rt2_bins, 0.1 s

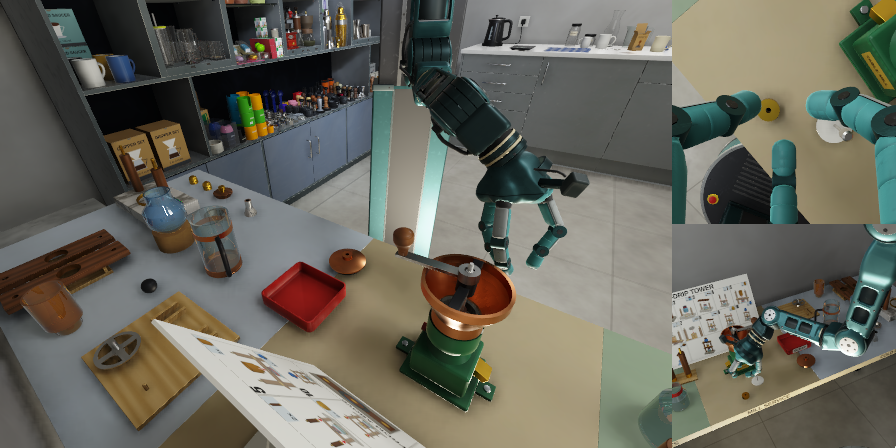R 476 134 125, 36 14 -92, -5 -98 -17, 36, tips 0 -27 152, 23 13 152, -22 13 152. Base. Camera 873 -66 447, -81 -15 -56, -16 99 -3

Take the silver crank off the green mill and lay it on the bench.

0 132 125 139 132 118 124 193 128 128 128 128 128 128 128 128 128 128 128 128
